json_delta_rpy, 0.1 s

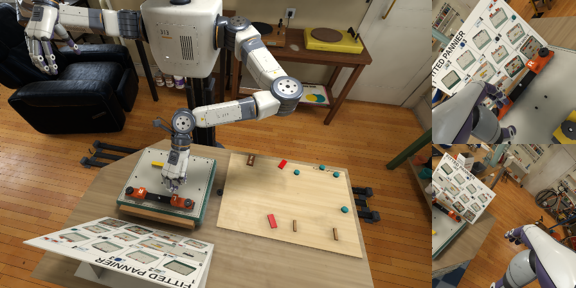R 408 -266 450, 0 0 -100, 100 0 0, 96, tips 15 -12 123, 21 106 124, 4 106 125, -13 107 122, -28 104 102. L 583 111 145, -2 11 -99, -97 24 4, 41, tips 15 -19 124, 24 -75 125, 6 -75 125, -10 -41 64, -22 -40 59. Base. Camera 889 315 772, -61 -13 -78, -21 98 -1

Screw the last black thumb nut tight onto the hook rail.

{"left": {"position": {"x": -7.3, "y": 21.9, "z": -1.8}, "rotation": {"roll": 0.8, "pitch": -0.4, "yaw": 2.8}, "grip": 0.43}}
